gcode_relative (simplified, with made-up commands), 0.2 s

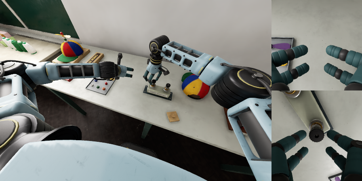R 533 42 111, 0 0 -100, -84 54 0, 36, tips 19 -26 131, 19 26 131, -19 26 131, -19 -25 131. L 540 226 126, 75 -2 -66, -2 -100 1, 26, tips 19 21 109, 19 -21 109, -19 -21 109, -19 21 109. Base. Head 17 54. Camera 124 24 543, 55 17 -81, 30 -96 0

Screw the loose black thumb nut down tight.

T1 G91 G1 X-8.7 Y1.9 Z0.5 A0.1 B-0.4 C25.3 S36.0
T2 G91 G1 X0.0 Y0.0 Z0.0 A0.0 B0.0 C0.0 S26.8
